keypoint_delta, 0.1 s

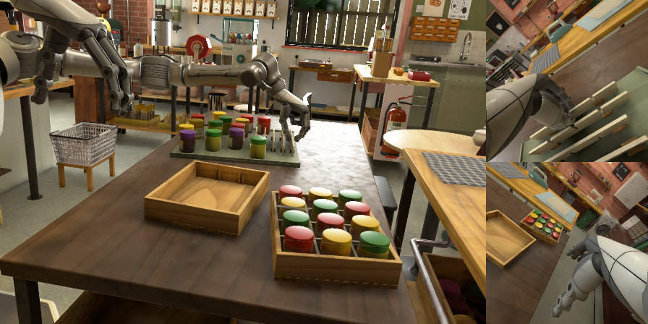R -212 111 563, 0 100 0, 98 0 -20, 104, tips 9 -10 133, 25 112 135, 6 113 135, -11 113 131. L 176 324 1249, 1 100 0, -100 1 8, 9, tips 16 -38 134, 26 -64 135, 6 -64 135, -11 -43 72. Base. Camera 365, 2 32 95, 100 -6 0

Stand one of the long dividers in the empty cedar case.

R500500500t500500500i500500500r500500500 L500500500507500500492500501t501496500i500504500m500504500r500501500 B500500500
